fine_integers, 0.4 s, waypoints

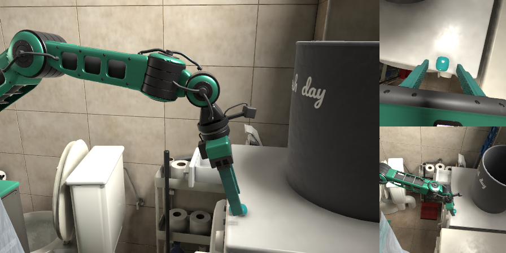R 186 -929 886, 2 -31 -95, -100 -7 0, 77. Camera -403 -910 1238, 95 15 -29, 16 -99 1
18568,-92918,88552,21275,-19824,3344,7687

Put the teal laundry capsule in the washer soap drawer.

18585,-93611,86660,21255,-19819,3381,7687
